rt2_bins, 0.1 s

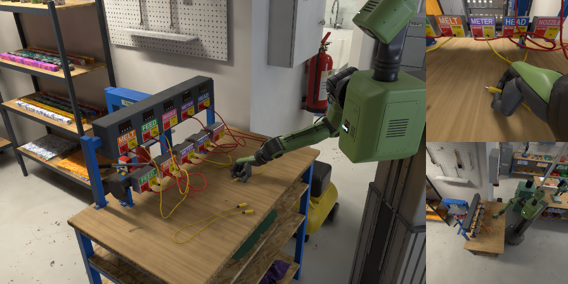R 405 -344 -4, 43 30 -85, 54 -84 -2, 0, tips 18 35 104, 19 57 107, 7 43 71, -10 40 63. Base. Camera 633 880 855, -9 -88 -47, -99 13 -3

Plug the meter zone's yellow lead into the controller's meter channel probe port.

0 129 127 134 128 126 125 255 128 127 129 128 129 129 128 128 128 128 128 128 128 128 128
